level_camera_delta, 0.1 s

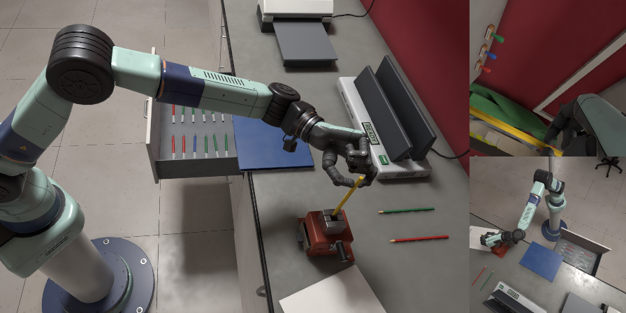R 262 500 306, 10 2 -100, 99 -11 9, 0, tips 17 36 106, 19 54 108, 6 45 64, -10 42 57, -22 41 52. Camera 1044, 6 81 59, 100 -7 0

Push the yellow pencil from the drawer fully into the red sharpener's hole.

R503500499500500499501t500504498i501497498m500499501r500500500l501499500
